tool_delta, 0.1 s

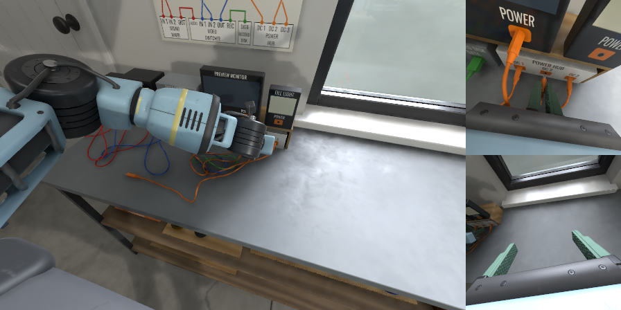R 432 169 154, 10 71 70, 99 1 -15, 110. L 71 399 434, 21 71 67, 96 0 -29, 10. Base. Head 17 46. Camera 432, 0 72 70, 100 0 0

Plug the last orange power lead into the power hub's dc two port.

R500500500 L504501504500500500490 B500500500
